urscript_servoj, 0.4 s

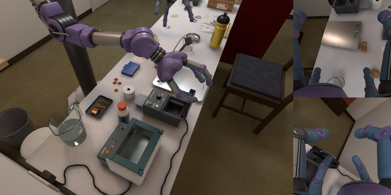R joints 41 13 60 23 -48 103, 926 -420 976, 86 -10 -50, -12 -99 -1, 87, tips 0 -53 179, 53 0 179, 0 53 179, -53 0 179. L joints 35 -4 82 79 -112 93, 725 28 1023, 29 -73 -62, -78 -55 30, 195, tips 0 110 179, 110 0 179, 0 -110 179, -110 0 179. Camera 892 -918 1473, -21 60 -77, 94 33 1
servoj([0.7155, 0.2267, 1.0387, 0.3947, -0.8324, 1.7922]) # right
rq_move(141) # right
set_thumb([0.000, -0.053, 0.179]) # right
set_index([0.053, 0.000, 0.179]) # right
set_middle([0.000, 0.053, 0.179]) # right
set_ring([-0.053, 0.000, 0.179]) # right
servoj([0.6146, -0.0740, 1.4372, 1.3861, -1.9462, 1.6229]) # left
rq_move(0) # left
set_thumb([0.000, 0.110, 0.179]) # left
set_index([0.110, 0.000, 0.179]) # left
set_middle([0.000, -0.110, 0.179]) # left
set_ring([-0.110, 0.000, 0.179]) # left

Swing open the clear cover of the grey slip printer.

servoj([0.8013, 0.2131, 0.8895, 0.3709, -0.7573, 1.7435]) # right
rq_move(142) # right
set_thumb([0.000, -0.054, 0.178]) # right
set_index([0.054, 0.000, 0.179]) # right
set_middle([0.000, 0.054, 0.179]) # right
servoj([0.6153, -0.0729, 1.4353, 1.3887, -1.9458, 1.6221]) # left
